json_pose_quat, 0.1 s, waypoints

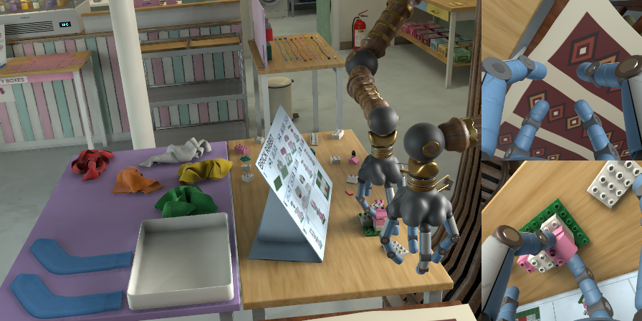R 424 321 72, 0 -1 -100, 100 7 0, 26, tips 0 -24 179, 116 0 177, 0 22 178, -115 0 177. L 449 692 160, 0 0 -100, -99 15 0, 60, tips 0 40 179, 40 0 179, 0 -40 179, -40 0 179. Base. Camera 858 1739 909, -2 -91 -41, -99 6 -8
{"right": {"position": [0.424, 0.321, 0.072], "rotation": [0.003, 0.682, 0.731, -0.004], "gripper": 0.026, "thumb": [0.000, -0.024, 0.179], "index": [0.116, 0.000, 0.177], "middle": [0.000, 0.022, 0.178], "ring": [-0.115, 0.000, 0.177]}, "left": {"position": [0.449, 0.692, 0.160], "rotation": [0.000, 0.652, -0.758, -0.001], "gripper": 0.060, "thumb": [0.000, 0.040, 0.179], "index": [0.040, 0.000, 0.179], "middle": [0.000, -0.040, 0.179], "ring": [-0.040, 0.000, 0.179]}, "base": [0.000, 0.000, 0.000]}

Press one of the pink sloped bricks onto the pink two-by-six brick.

{"right": {"position": [0.424, 0.319, 0.068], "gripper": 0.012, "thumb": [0.000, -0.013, 0.173], "middle": [0.000, 0.005, 0.169]}, "left": {"position": [0.449, 0.693, 0.160], "rotation": [-0.002, 0.651, -0.760, -0.001], "gripper": 0.061}}
